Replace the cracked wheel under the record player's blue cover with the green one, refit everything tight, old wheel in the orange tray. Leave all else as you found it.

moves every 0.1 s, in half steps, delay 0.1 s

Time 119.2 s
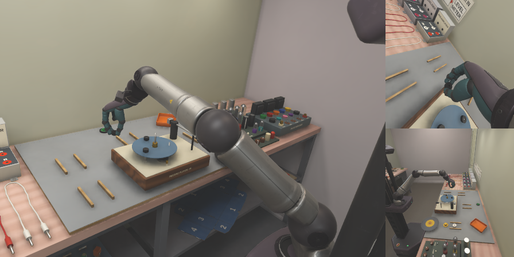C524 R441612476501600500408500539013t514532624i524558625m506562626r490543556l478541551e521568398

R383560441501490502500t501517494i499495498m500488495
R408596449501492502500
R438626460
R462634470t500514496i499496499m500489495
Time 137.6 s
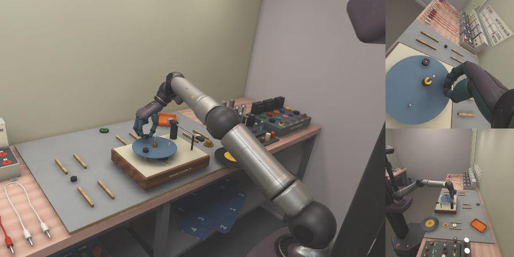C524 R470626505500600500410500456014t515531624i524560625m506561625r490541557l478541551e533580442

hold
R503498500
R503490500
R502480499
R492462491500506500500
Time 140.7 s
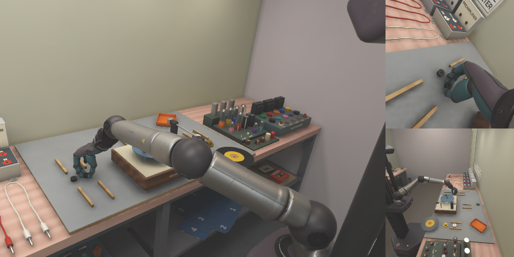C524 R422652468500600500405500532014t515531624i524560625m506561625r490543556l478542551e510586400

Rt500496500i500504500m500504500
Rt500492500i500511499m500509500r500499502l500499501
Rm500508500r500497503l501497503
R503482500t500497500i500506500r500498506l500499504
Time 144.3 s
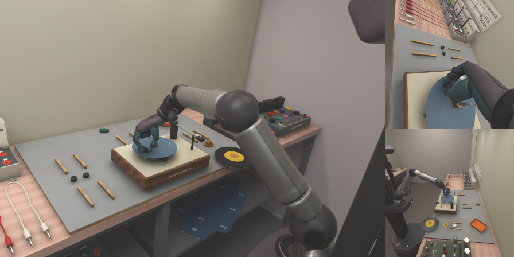C524 R473628482500600501400500491012t517533624i524560624m504560624r491540558l479539553e533557409

R502498499498466501500r499501499l500501499
hold
R500498497
Rt501534484r500501499l500501499
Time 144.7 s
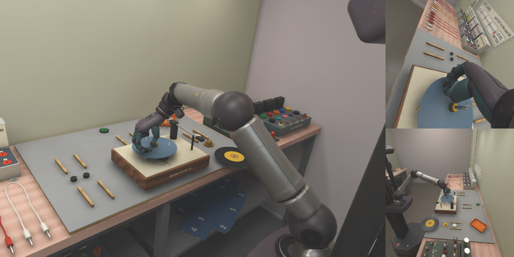C524 R473628482500600500405500467012t517533623i524560624m505560624r490541557l478541551e533560415

hold
R499498498500516500500t500518493i498492497m500493497
R499496498500546500500t501500500i500500501m500499500r500499501l500499501
R499496498500558500500t501498500i500502500m500502500
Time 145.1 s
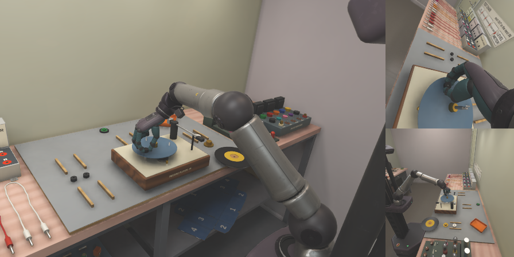C524 R473628482500600500405500469013t516533624i524560624m505560624r490542556l478542551e533560415

R502496499t500497500i500504500m500504500
R502498512500520500500i500504500m500504500
R501496536t501499499i500502500m500502500
R511498541
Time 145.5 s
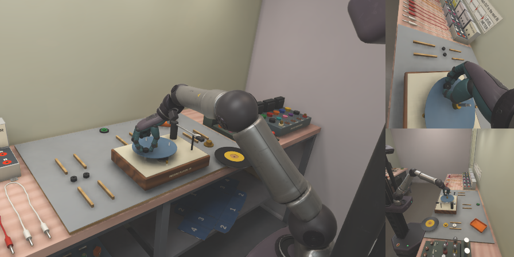C524 R472628482500600500400500493021t516528624i524564625m505564624r490541557l478541552e533557409

R531498521t500498500r500500501l501500501
R540498477t499498501i500502501m501501501r500499504
R534496425m501502501l501499505
R505500410r500499503
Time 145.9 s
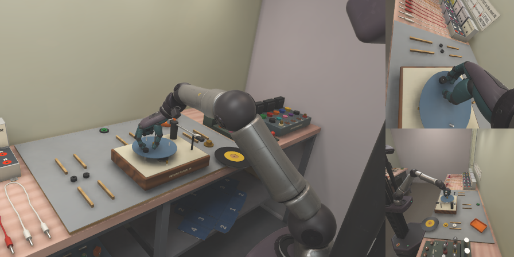C524 R475628486500600500400500495026t516527624i523570626m505565624r490541559l478540552e534557411

R466500434i500488498r500500502
R448502481m501489497
R452500533i500499499m500496499r500500502l500500501
R475502567i500501500m501500500r500500502l500500502
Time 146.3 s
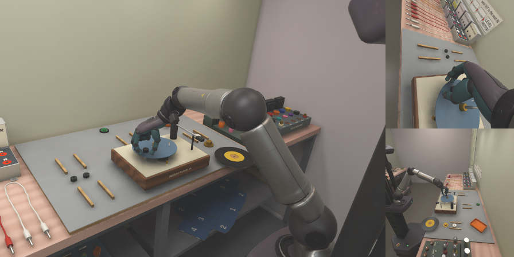C524 R472627475500600500400500494025t516526624i524565625m506567625r490540562l479539557e535554403

R494498586i500502500r500500502
R519498573t493502500r500500502
R549500534t490508499m500501500
R566500466t495506499
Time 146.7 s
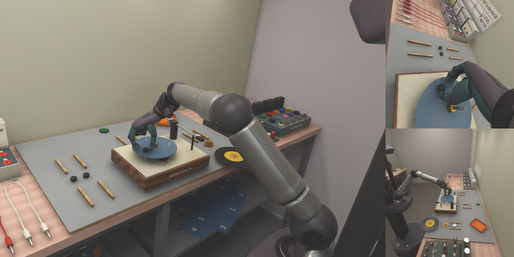C524 R469627487500600500400500494030t519522625i524567625m507567625r490540565l479539559e531561413

R555494410t499502500l500500501
R511496404r500500501
R466500434i501489499
R447502484m501490498
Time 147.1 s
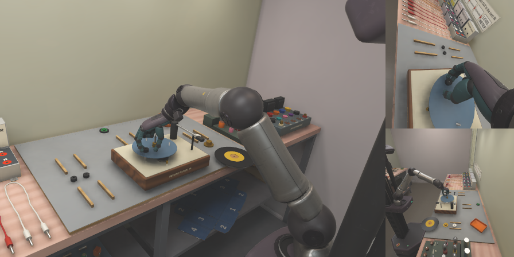C524 R476627479499600500400499495032t515527624i524571625m505576627r490540566l478539559e536553405

R453500534i500499500m500497500
R475500567
R494498586i500501500
R519498573
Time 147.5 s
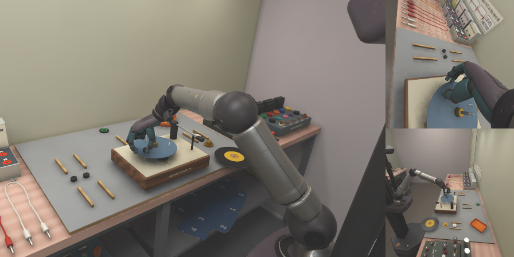C524 R468628479501600499400501494027t521525625i524566625m506567625r490540566l478539560e532558407

R551500536t490507499
R564500467t494506498
R553494411t498501499
R511496404t499500500
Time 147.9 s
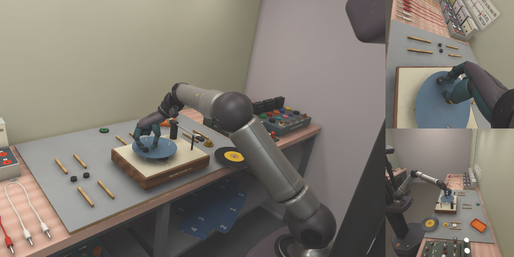C524 R474628487500600500400500494026t516526624i524567625m506567625r490540566l478539560e533558412

R466500434i500490499
R447502484
R453500534
R475500567
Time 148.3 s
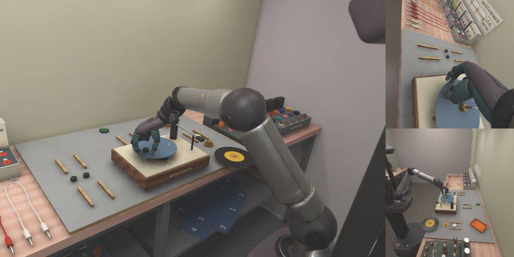C524 R472627475500600500400500494026t515526624i524567625m506567626r490540566l478539560e535554403

R494498586i500501500
R519498573
R551500536t490508499
R564500467t495506499
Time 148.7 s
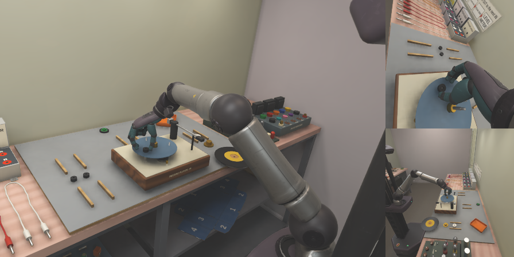C524 R469627487500600500400500494031t519522625i524567625m506567625r490540566l478539560e531561413

R555494410t498502500
R511496404t499500500
R466500434i500489499
R449502485m501490497
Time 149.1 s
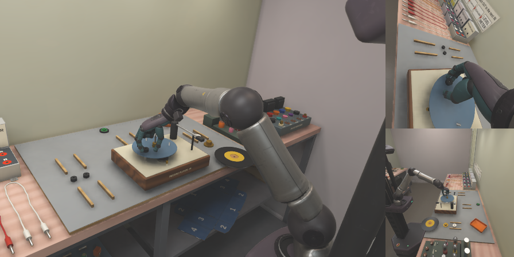C524 R476627479499600500400499495032t514527624i524571626m505576627r490540566l478539560e536553405

R453500534i500499500m500497499
R475500567m500499500
R494498586m500501500
R517498574
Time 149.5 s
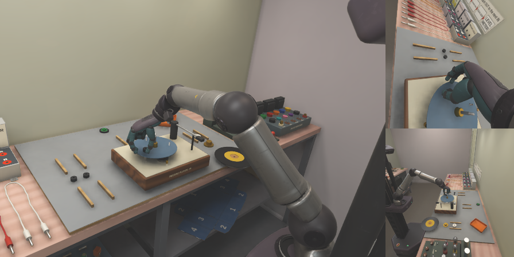C524 R469628479501600499400501494027t521524625i524567626m506567625r490540566l478539560e532558407

R549500534t490509499
R566500466t496505499
R555494410t499501500
R511496404
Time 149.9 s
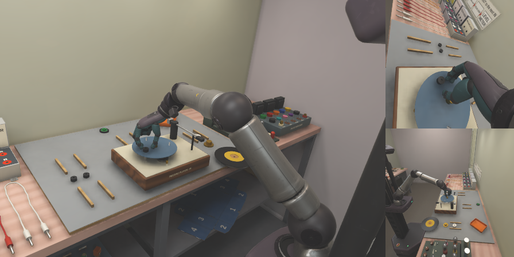C524 R474628487500600500400500494026t515526624i524567626m506568625r490540566l478539560e533558412

R466500434i500489498
R449502485m501490498
R453500534i500499500
R474500566i500501500m500499500
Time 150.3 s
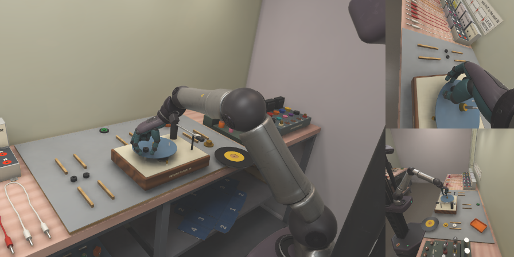C524 R472627475500600500400500494026t515526625i524566625m506568625r490540566l478539560e535554403

R494498586
R517498574
R551500536t490509499
R564500467t496506499
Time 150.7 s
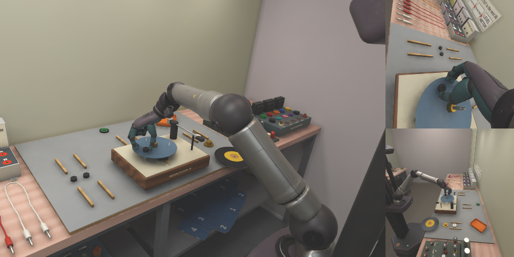C524 R469627487500600500400500494030t518522625i524567625m506567625r490540566l478539560e531561413

R555494410t499501499
R511496404
R466500434t500499500i500490499
R449502485m501490498
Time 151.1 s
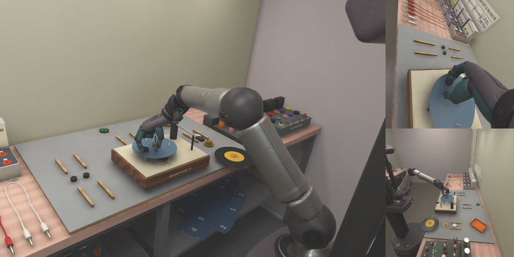C524 R476627479499600500400499495032t515527624i524571626m505576627r490540566l478539560e536553405

R452500533i500499500
R474500566m500499500
R494498586m500501500
R520498574t494503500
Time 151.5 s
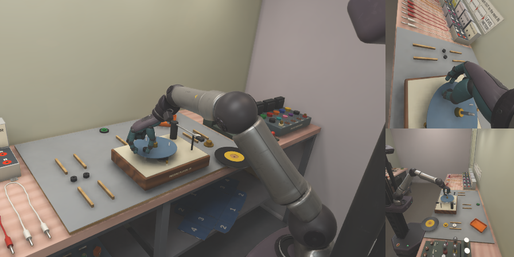C524 R468628479501600499400501494028t521524625i524567625m506566625r490540566l478539560e532558407

R551500536t490509499
R566500466t496505499
R555494410t499501500
R511496404
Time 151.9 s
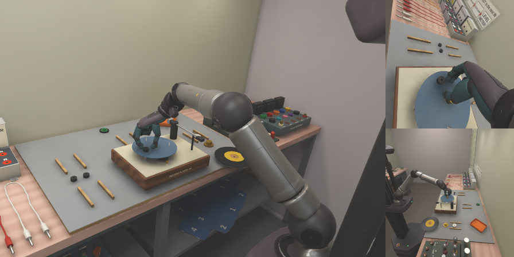C524 R474628487500600500400500494026t515526624i524567625m506568625r490540566l478539560e533558412

R467500439i499491499
R448500478m500491499
R456502500m500497500
R481500503m500499500
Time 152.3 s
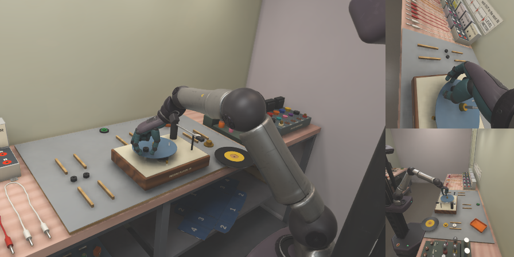C524 R472627475500600500400500494026t514526625i523567626m506568625r490540566l478539560e535554403

Ri500501500
Rm500501500
hold
R500498513
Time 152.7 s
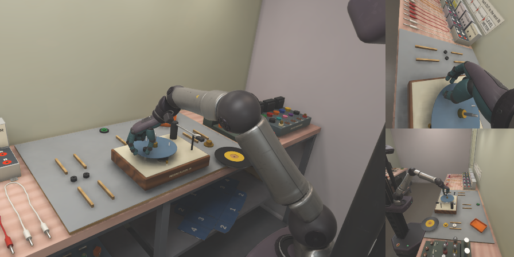C524 R469628475500600500400500494026t514526625i523567626m506567625r490540566l478539560e534556404

R497498534
R497498562
R498500585
R520500574
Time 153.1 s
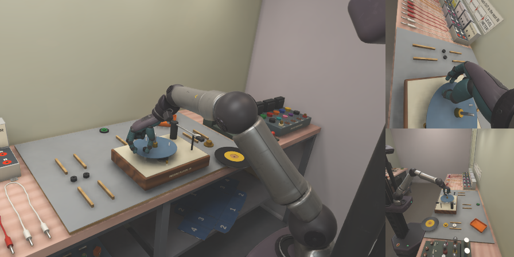C524 R468627479500600499400500494028t521525625i523568626m506568625r490540566l478539560e532558407

R551500536t490507499
R566500466t496505499
R555494410t499501500
R511496404
